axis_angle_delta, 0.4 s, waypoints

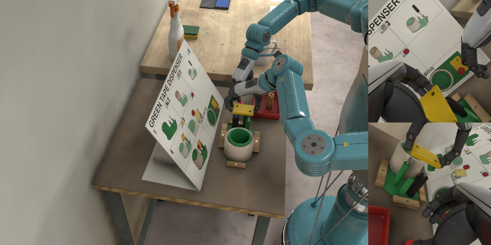R 466 -237 67, -2 11 -99, 68 73 7, 40, tips 15 19 125, 24 74 125, 6 74 125. L 479 -109 126, 3 -1 -100, -98 22 -3, 63, tips 15 -6 124, 21 -84 125, 4 -85 125. Base. Camera 653 776 989, 2 -69 -72, -100 0 -3

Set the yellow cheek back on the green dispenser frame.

right position: -0.2 -1.4 -2.5; rotation: -0.48 -0.14 0.87 13.1; gripper: 4.0; thumb: 0.0 0.0 0.0; middle: 0.0 0.0 0.0
left position: -0.1 -0.2 -1.0; rotation: 0.92 0.09 0.38 0.4; gripper: 4.8; thumb: 0.0 -1.7 -0.1; index: 0.0 1.1 -0.1; middle: 0.0 0.6 -0.1
base: 0.0 0.0 0.0
